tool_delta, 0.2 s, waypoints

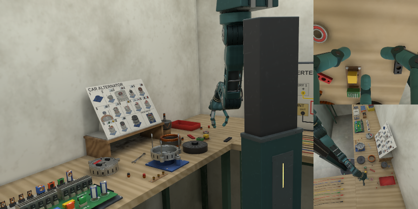R 342 474 1832, 0 100 0, 36 0 -93, 55, tips 0 -36 152, 31 18 152, -31 18 153. Base. Camera 552, -1 18 98, 100 6 0

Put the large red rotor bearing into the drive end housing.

R500500500500500500501t500500500i500500500m500501500 B550500507
